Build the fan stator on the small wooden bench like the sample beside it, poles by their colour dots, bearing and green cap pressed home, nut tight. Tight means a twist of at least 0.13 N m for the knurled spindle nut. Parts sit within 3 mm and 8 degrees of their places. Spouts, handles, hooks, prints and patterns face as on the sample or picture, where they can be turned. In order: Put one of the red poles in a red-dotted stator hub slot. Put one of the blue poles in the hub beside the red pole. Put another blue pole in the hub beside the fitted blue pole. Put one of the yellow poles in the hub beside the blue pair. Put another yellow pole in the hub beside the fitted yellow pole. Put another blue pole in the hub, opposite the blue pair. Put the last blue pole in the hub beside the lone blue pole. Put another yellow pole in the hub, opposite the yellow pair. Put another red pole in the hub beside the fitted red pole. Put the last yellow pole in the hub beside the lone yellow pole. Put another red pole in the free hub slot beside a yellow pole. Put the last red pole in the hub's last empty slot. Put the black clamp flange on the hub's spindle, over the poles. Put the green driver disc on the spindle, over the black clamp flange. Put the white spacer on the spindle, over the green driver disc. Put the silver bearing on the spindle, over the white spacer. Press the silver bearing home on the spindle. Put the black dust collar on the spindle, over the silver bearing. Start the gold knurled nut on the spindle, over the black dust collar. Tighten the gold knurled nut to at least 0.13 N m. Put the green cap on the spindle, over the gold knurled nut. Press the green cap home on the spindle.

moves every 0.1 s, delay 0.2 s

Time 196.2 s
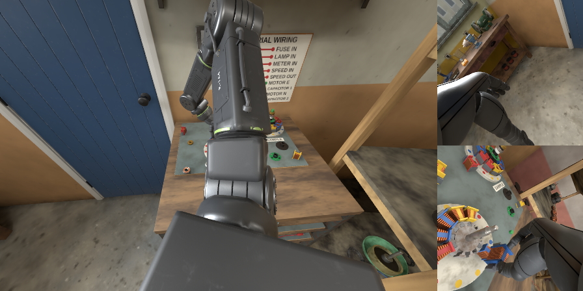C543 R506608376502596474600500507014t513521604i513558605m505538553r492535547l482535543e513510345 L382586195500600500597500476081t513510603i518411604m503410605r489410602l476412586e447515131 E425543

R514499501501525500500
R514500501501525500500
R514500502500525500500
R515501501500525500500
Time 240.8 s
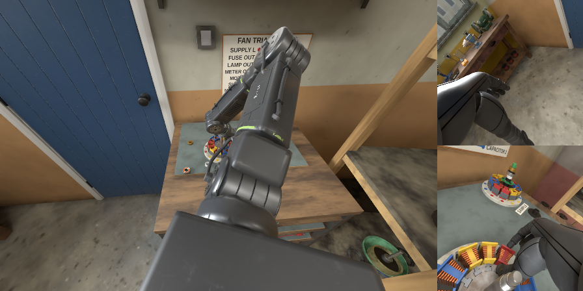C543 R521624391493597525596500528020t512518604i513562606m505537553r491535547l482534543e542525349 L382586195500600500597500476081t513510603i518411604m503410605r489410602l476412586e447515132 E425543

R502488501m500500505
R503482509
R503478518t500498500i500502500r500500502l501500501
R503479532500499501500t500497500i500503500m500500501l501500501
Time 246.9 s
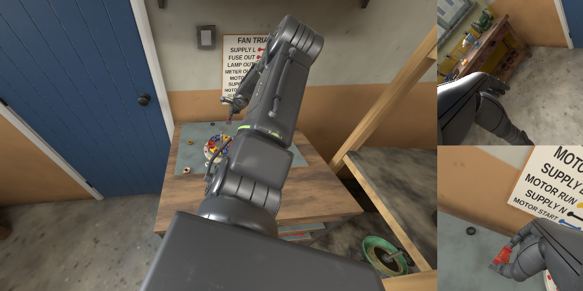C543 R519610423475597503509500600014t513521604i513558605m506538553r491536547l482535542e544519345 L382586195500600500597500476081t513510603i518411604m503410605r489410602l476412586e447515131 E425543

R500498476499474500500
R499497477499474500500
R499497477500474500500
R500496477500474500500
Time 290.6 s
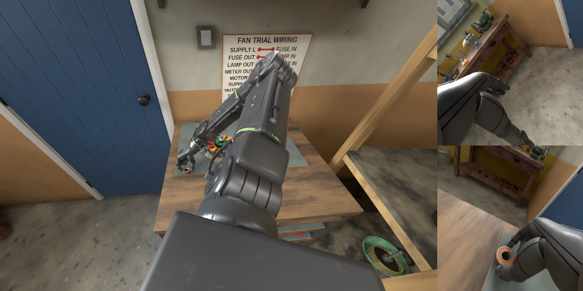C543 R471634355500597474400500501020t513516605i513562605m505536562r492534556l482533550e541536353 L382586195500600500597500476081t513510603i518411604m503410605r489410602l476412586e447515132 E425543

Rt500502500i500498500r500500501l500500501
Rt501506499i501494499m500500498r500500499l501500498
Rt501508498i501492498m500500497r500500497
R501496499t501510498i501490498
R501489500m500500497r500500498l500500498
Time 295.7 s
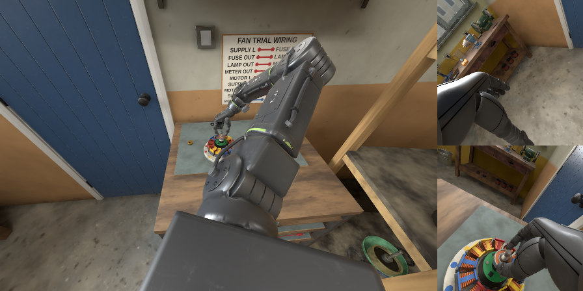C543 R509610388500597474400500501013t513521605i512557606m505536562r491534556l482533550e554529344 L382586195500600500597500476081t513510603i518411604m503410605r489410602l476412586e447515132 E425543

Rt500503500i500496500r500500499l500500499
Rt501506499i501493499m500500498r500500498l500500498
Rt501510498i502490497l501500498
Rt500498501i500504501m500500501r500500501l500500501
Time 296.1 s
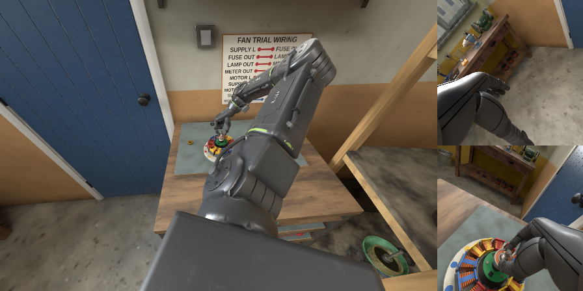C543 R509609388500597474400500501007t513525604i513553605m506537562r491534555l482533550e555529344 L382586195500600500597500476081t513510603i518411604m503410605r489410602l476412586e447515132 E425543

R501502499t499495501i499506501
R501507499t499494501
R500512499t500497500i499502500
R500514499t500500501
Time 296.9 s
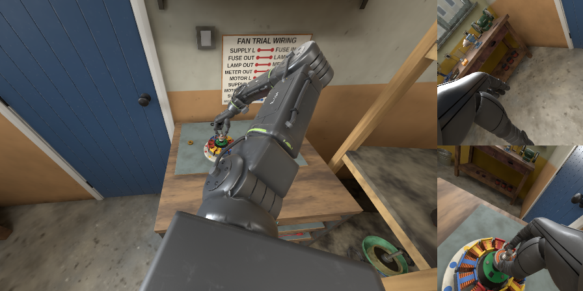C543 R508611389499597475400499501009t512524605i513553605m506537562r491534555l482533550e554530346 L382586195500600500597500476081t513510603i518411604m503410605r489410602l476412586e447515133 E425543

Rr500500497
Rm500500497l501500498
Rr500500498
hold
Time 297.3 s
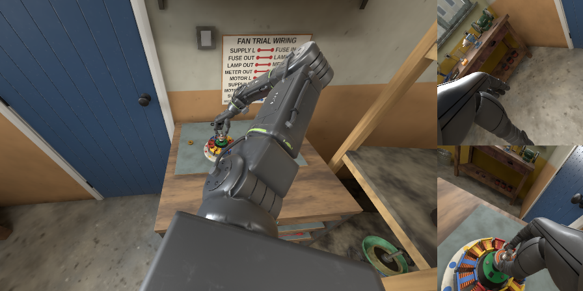C543 R509611389499597475400499501009t512524604i513553604m506537560r491534553l482533548e555531346 L382586195500600500597500476081t513510603i518411604m503410605r489410602l476412586e447515133 E425543

Rm500500497r500500498l500500498
hold
R501501502500500500500
R501499501499500499500m500500498r500501498l500500498
R502497500r500500498
R501495499t500506498i500499499m499500500r500500501l500500501
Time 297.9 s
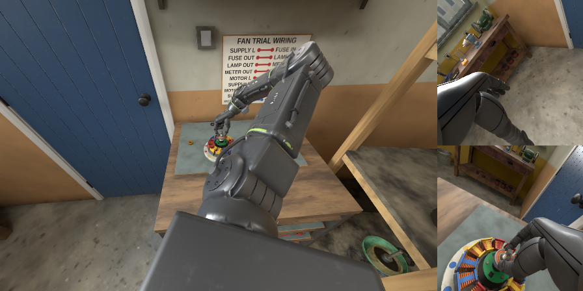C543 R509611389499597475400499501008t512524605i513553605m506537556r492534550l482533545e555530346 L382586195500600500597500476081t513510603i518411604m503410605r489410602l476412586e447515133 E425543

Rt500496500i500508501m500499504r500500504l500500503
Rt500488500i500514501r500500503l500500505
Ri500514501m500500506r500500502
Rm500500505r500500502l500500503
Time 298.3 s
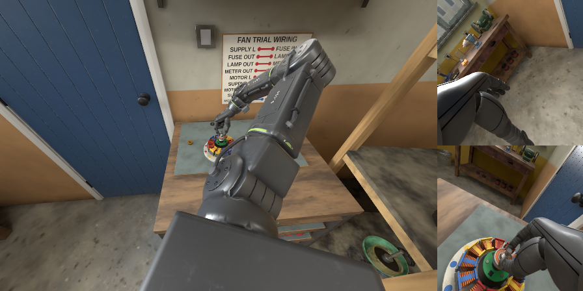C543 R509610388500597474400500501004t513527604i513552604m505537556r492534551l482533546e555529344 L382586195500600500597500476081t513510603i518411604m503410605r489410602l476412586e447515131 E425543

R501499499
Rr500500502
Rt500499500i499500500r500500502
R501500498
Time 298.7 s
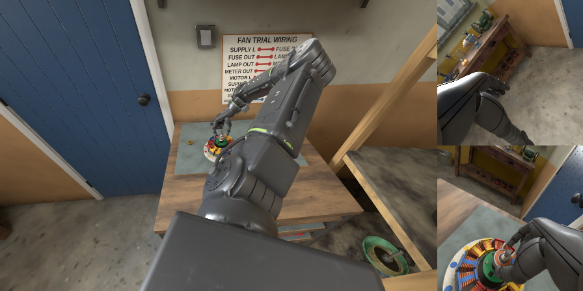C543 R509610388500597474400500501024t513514604i513565605m506536562r492534554l482533550e555529344 L382586195500600500597500476081t513510603i518411604m503410605r489410602l476412586e447515132 E425543

R501502498
R501504498
R501506499
R501506499t500505500i500495500
R501505499
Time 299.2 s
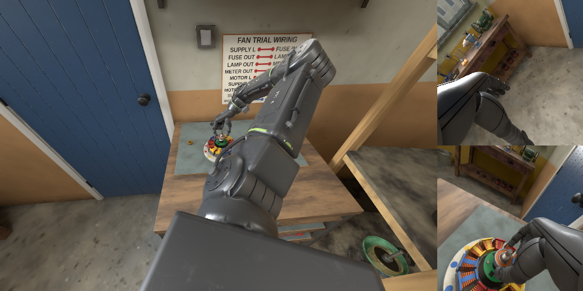C543 R509610388500597474400500501025t513514604i512565605m506536562r492534555l482533550e555529344 L382586195500600500597500476081t513510603i518411604m503410605r489410602l476412586e447515132 E425543

R501503499t500505500i500495500
R501502499t500504500i500495500
Rt500504500i501500500
R501500499t500503499i501496499
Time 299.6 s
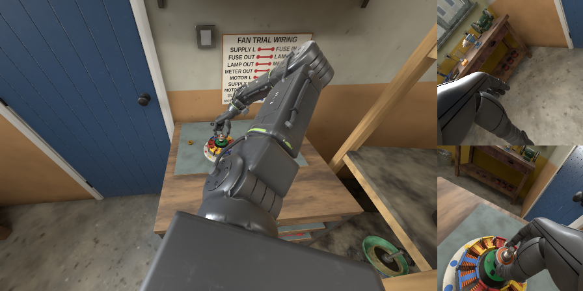C543 R509612388500597474400500501018t513518604i512561605m506536562r492534555l482533550e555530344 L382586195500600500597500476081t513510603i518411604m503410605r489410602l476412586e447515132 E425543

R501499499t500507498i501491498m500500498r500500498l501500498
R501498499t500511497i501487497m500500497
R501497499r500500497
Rm500500497l501500498
Rt501510498r500500498
Rm500500497r500500498l500500498
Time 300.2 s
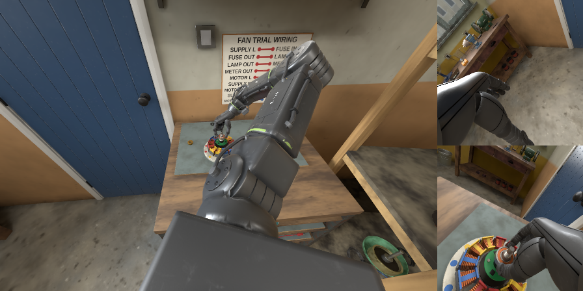C543 R509612388500597474400500501016t513520604i512560605m506536560r492534553l482533548e555530344 L382586195500600500597500476081t513510603i518411604m503410605r489410602l476412586e447515132 E425543

hold
Rm500500497r500500498l500500498
Rt500508498i501491498
R501499499t500503500i500497500m500500501r500501500l501500500
R501500499t500499500i500501500r500500501l500500501
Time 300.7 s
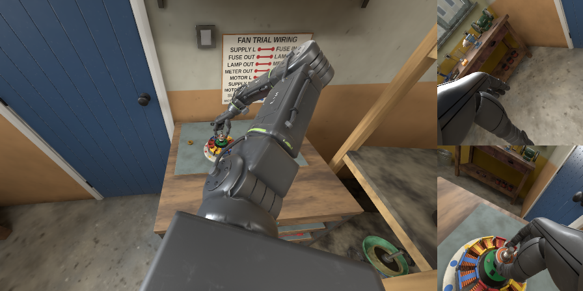C543 R509612388500597474400500501016t513520604i512560605m506536555r492534550l482533545e555530344 L382586195500600500597500476081t513510603i518411604m503410605r489410602l476412586e447515131 E425543

Rt500499500i500501500
Rt500498500i500501500
Rt500498500i500502500
Rt500494500i500506500m500500501r500500501l500500501
Rt500492500i501507500m500500503r500500502
Rt500493500m500500504l500500502
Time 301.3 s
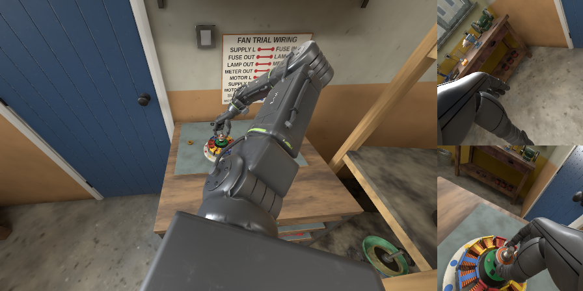C543 R509612388500597474400500501019t513517604i512562605m506536557r492534551l482533546e554530344 L382586195500600500597500476081t513510603i518411604m503410605r489410602l476412586e447515132 E425543

Rm500500504r500500502l500500502
Ri500501500
Rt500497500i500503500
Rt500492501i500509501l500500501
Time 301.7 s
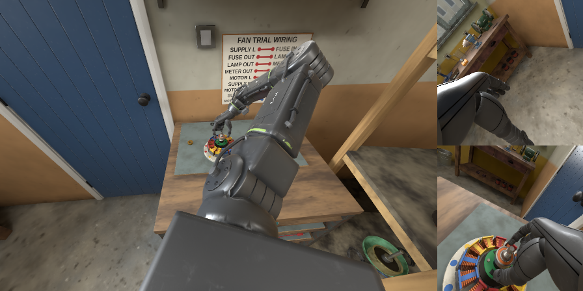C543 R509612388500597474400500501030t513510604i513569605m506536561r492534553l482533548e554530344 L382586195500600500597500476081t513510603i518411604m503410605r489410602l476412586e447515132 E425543

Rt500486500i500515499r500500501
Rt500484499i500515498
Rt500488498i500510498r500500502l501500501
hold
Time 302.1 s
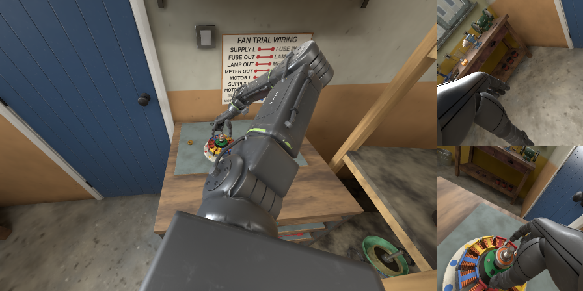C543 R509612388500597474400500501048t513498605i513581605m506536562r492533554l482533549e554530344 L382586195500600500597500476081t513510603i518411604m503410605r489410602l476412586e447515132 E425543

hold
hold
hold
R500493501
R500487504500501500500
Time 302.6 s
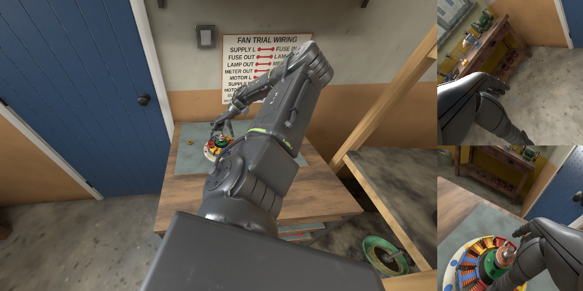C543 R509612388500597474400500501061t513489603i513589604m506536562r492533556l483533550e554530344 L382586195500600500597500476081t513510603i518411604m503410605r489410602l476412586e447515132 E425543

R499485514501505500500
R497487526503510500500t500508502i500498501
R494494539505516500500t500511498i500492501
R492501549507520499500t500514493i500489496
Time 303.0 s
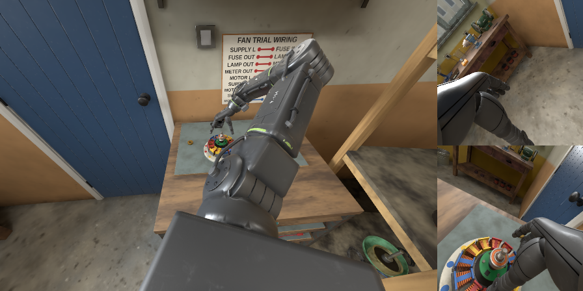C543 R508609391499597475400500503060t513490603i513589604m506536562r492533556l483533550e554529344 L382586195500600500597500476081t513510603i518411604m503410605r489410602l476412586e447515132 E425543

R490508554507523498500t500512488i500488491
R490512556508525498500t500510489i500492488
R489515556508525498500t500509493i500491489
R489517556508525497500t500504497i501492495
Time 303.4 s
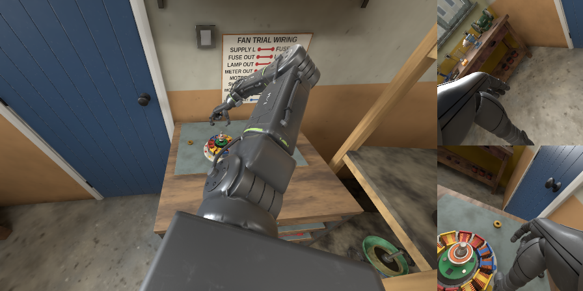C543 R505609406496598481403501525035t513507595i513573599m506536562r492533556l483533550e550532348 L382586195500600500597500476081t513510603i518411604m503410605r489410602l476412586e447515132 E425543

R489519555508525497500t500502499i500497498
R489521555508525496500i500499499
R488523553508525496500t500504499i500497499r499500499
R488524551507524495500t500502500i500498500r499500500
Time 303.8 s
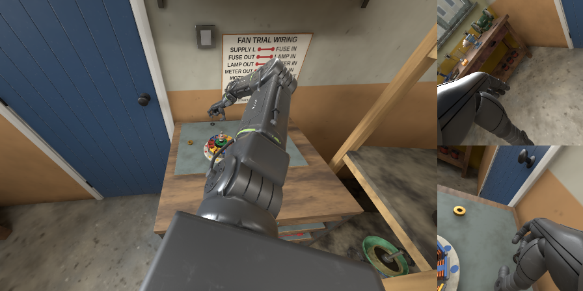C543 R501615425495599490414501550026t513513591i513566592m506536562r492533556l483533550e542540354 L382586194500600500597500476081t513510603i518411604m503410605r489410602l476412586e447515131 E425543

R491526542506521496500i500498500r500500499
R495526532505517497500i500500501r500501500
R498523519503511498500i500501500
R499518509i500501500
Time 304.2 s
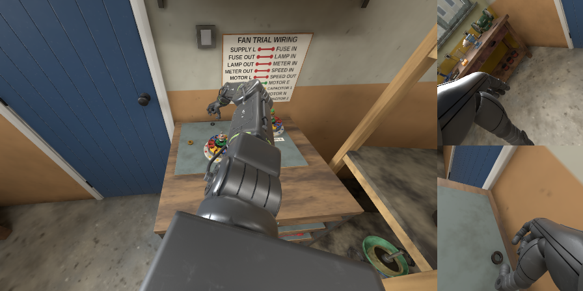C543 R497623441498600497428501570022t513515591i513564591m506536562r492533555l482533550e532555358 L382586194500600500597500476081t513510603i518411604m503410605r489410602l476412586e447515131 E425543

R500511502
hold
hold
hold
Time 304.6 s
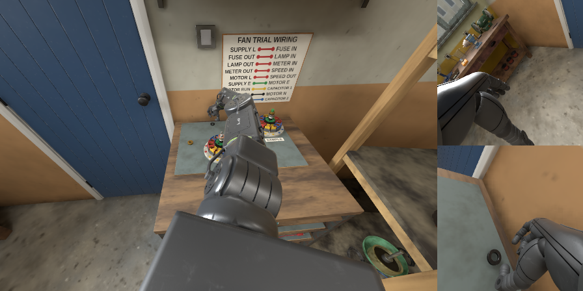C543 R497629444499600499434500575023t513515591i513565592m506536562r492534555l482533550e525566358 L382586194500600500597500476081t513510603i518411604m503410605r489410602l476412586e447515131 E425543

hold
R500507498
R498515498
R498520497
R497519497
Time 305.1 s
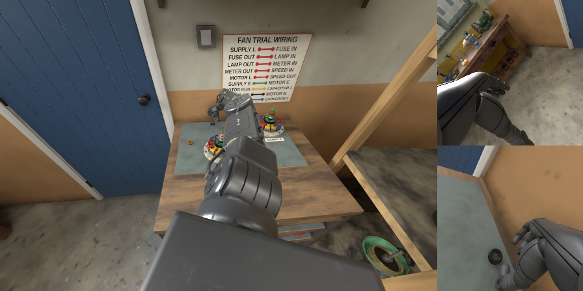C543 R497630445500600499434500575023t513515591i513565592m506536562r492534555l482533550e525566358 L382586194500600500597500476081t513510603i518411604m503410605r489410602l476412586e447515131 E425543

R498514497
R499509498
R500506498
R500505498
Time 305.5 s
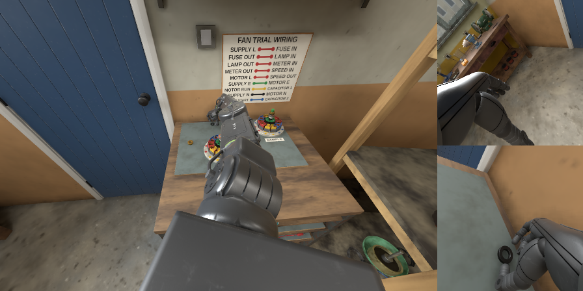C543 R496636444500600499434500575023t513515591i513565592m506536562r492534555l482533550e520572358 L382586194500600500597500476081t513510603i518411604m503410605r489410602l476412586e447515131 E425543

Re498502499
Ri500499500
hold
Rt501502500i500497501
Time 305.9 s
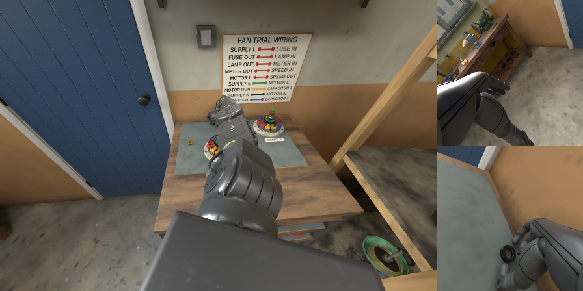C543 R496637444500600500434500575023t513515591i513565591m506536562r492534555l482533550e517574357 L382586194500600500597500476081t513510603i518411604m503410605r489410602l476412586e447515131 E425543

Rt501504500i501495501
hold
Ri501495500
R501501498500500499500i500495500
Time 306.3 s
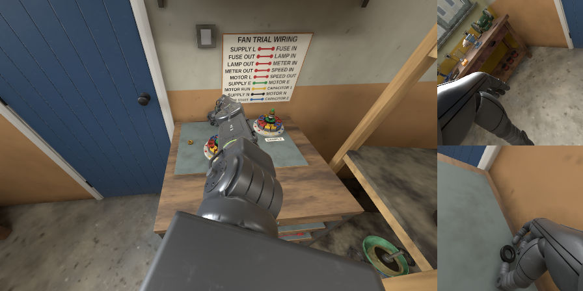C543 R496637444499600500434500575020t514517591i514563591m506536562r492534555l482533550e518574358 L382585195500600500597500476081t513510603i518411604m503410605r489410602l476412586e447515131 E425543

Rt500502500i500495500e501500499
R501501498t500502500
Rt500503500i500495501
hold
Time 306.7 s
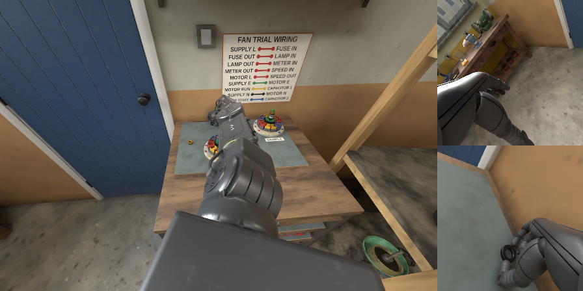C543 R496637444500600500434500575015t514520591i514559591m506536562r492534555l482533550e518573358 L382586195500600500597500476081t513510603i518411604m503410605r489410602l476412586e447515131 E425543

Rt501503500i501495501
Rt501502499i501496499r500500499
Rt500506497i501492496m500500498r500500497l500500498
Rt501510495i502489494m500500497
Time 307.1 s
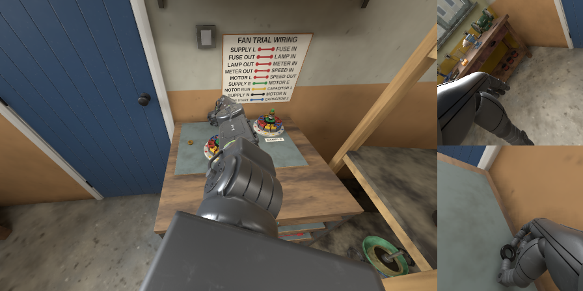C543 R496637444500600500434500575012t514522591i514557592m506536562r492534555l482533550e518574358 L382586195500600500597500476081t513510603i518411604m503410605r489410602l476412586e447515132 E425543

Ri502490496l501500498
Rt501511496i502489496m500500497r500500498l501500498
Rr500500498
Rm500500497r500500498l500500498
hold
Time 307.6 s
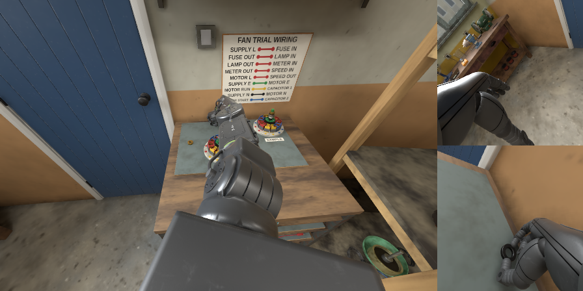C543 R496638444500600500434500575011t514522590i515556590m506536558r492534552l483533548e518574357 L382586195500600500597500476081t513510603i518411604m503410605r489410602l476412586e447515131 E425543

Rm500500497r500500498l500500498
hold
R501499499
R501495499m500501499r500501498l500501499
R501489499
R502479497500498500500
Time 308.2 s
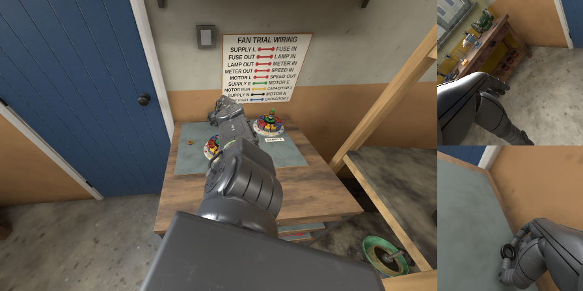C543 R496638444500600500434500575011t514523590i515556591m506536554r492534549l482533545e518574357 L382586195500600500597500476081t513510603i518411604m503410605r489410602l476412586e447515131 E425543

R503469493500494501500
R504459486499488501500
R505452478499483501500m500501499r499501499l500501499
R506449468498480500500e529435495
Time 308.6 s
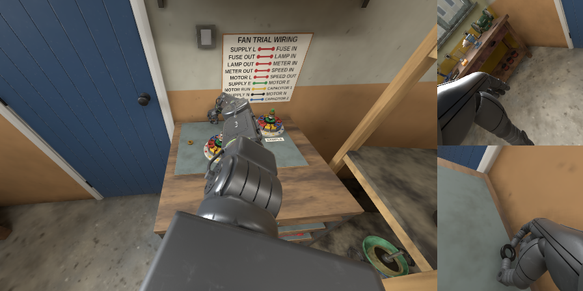C543 R496633444500600500432501574012t514522590i515556591m506537553r492535548l482534544e524568358 L382586194500600500597500476081t513510603i518411604m503410605r489410602l476412586e447515131 E425543

R508450458498478500500
R512454450497478500500
R515460444497477500500
R516465440497477500500
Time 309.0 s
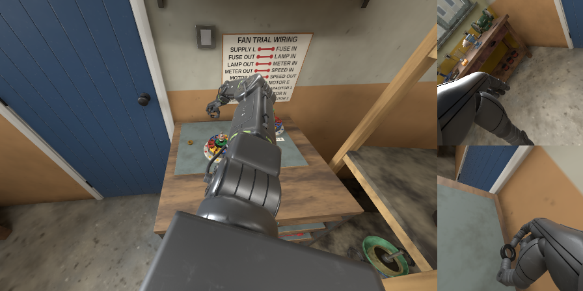C543 R497618436501600499419501558012t514522590i515556591m506538552r491536547l482535543e534548357 L382586194500600500597500476081t513510603i518411604m503410605r489410602l476412586e447515131 E425543

R515471437497477500500
R515477436497477500500
R514482435497477499500e530471471
R514488438497478499500
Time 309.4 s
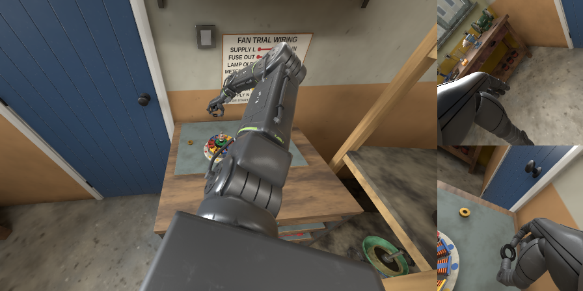C543 R502606418502600497407503537012t514522590i515556591m506538552r491536547l482535543e544530350 L382586194500600500597500476081t513510603i518411604m503410605r489410602l476412586e447515131 E425543

R513494443497480499500
R511501453498483500500
R508507464498487500500
R505511476499491500500
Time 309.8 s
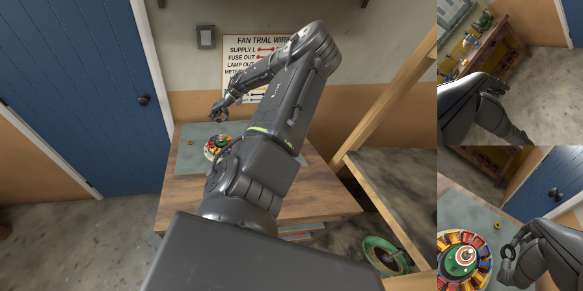C543 R506602398504600496401505513012t514522590i515556591m506538552r491536547l482535543e554521341 L382586195500600500597500476081t513510603i518411604m503410605r489410602l476412586e447515132 E425543

R503512486
R502509493
hold
hold
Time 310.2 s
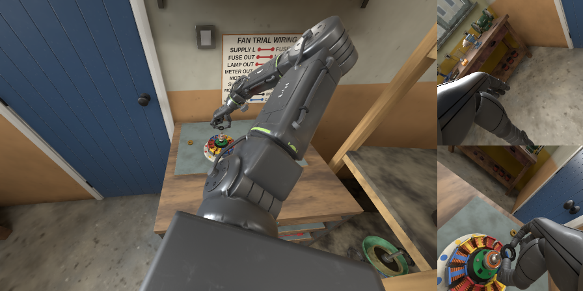C543 R508605389505600495400505501012t514522590i515556591m506538552r491536547l482535543e557520338 L382586195500600500597500476081t513510603i518411604m503410605r489410602l476412586e447515132 E425543

hold
hold
R501502499
R501506500
R501509500
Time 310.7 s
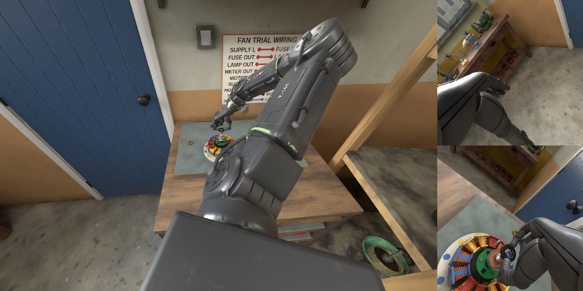C543 R509606388505600495400505501012t514522590i515556591m506538552r491536547l482535543e557521338 L382586195500600500597500476081t513510603i518411604m503410605r489410602l476412586e447515132 E425543

R501511499
R501512499
R501512499
R501511499
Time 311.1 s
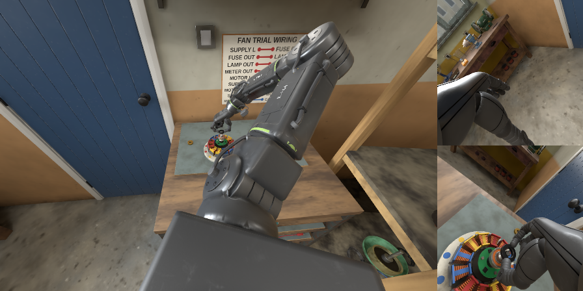C543 R509609388505600495400505501012t514522590i515556591m506538552r491536547l482535543e557522339 L382586195500600500597500476081t513510603i518411604m503410605r489410602l476412586e447515132 E425543

R501510499t500508497i501491497
R501507499t500503499i500497499
R501504499t500499500i500501500
hold
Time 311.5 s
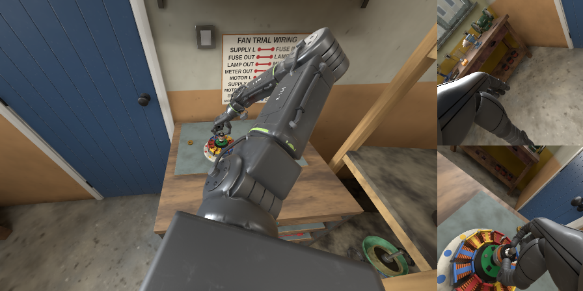C543 R509613388505600495400505501012t514522590i514556591m506538552r491536547l482535543e557524340 L382586195500600500597500476081t513510603i518411604m503410605r489410602l476412586e447515132 E425543

Rt500498500i500502500
R501499499t500497500i500503500
R501497499t499494500i499505500m500499502r500500501l500500501
R501493499m500499505r501498503l500500502
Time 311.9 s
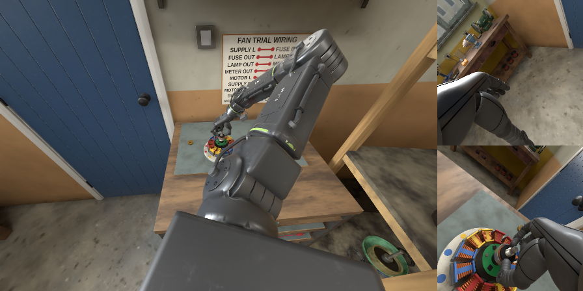C543 R509614388505600495400505501015t514521590i514558591m506538552r491536547l482535543e557525341 L382586195500600500597500476081t513510603i518411604m503410605r489410602l476412586e447515132 E425543

R501489499m500498506r500499505l500499502
R501485499i500501500m500499506r500499503l501498504
R501484499m499500505r500500502l500499503
R500487499r500500502l500500503
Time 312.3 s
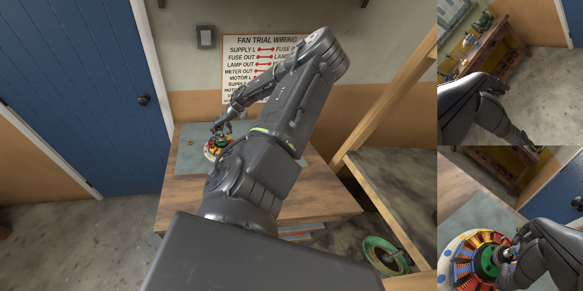C543 R509612388505600495400505501021t513515590i514562591m506536558r492534551l481534545e557524340 L382586195500600500597500476081t513510603i518411604m503410605r489410602l476412586e447515132 E425543

Rm500500502l500500501
Rr500500502l500500501
R501499499r500500502l501500501
hold
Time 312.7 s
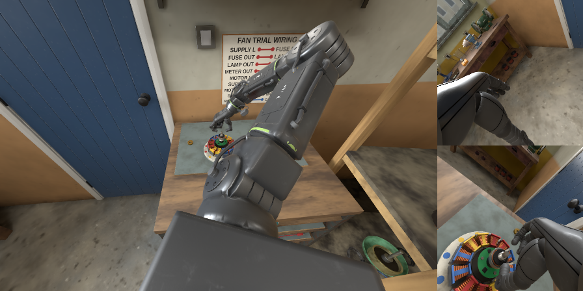C543 R509608388505600495400505501022t513515590i514563591m505536562r492534553l482534548e557522339 L382586195500600500597500476081t513510603i518411604m503410605r489410602l476412586e447515132 E425543

Rr500500502
Rt500500501i499501502r500500501
Rt501496507i499507508
Rt501487513i498516513
Rt500479512i500520510l500499501
Rt500479505i501514504
Rt498487500i501509499
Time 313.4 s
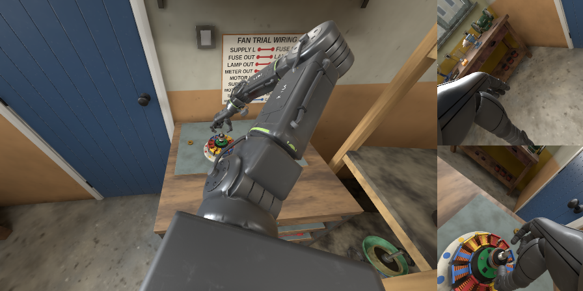C543 R509608388505600495400505501031t514510598i512572601m505536562r492534555l482534549e557522339 L382586195500600500597500476081t513510603i518411604m503410605r489410602l476412586e447515132 E425543

hold
hold
hold
hold
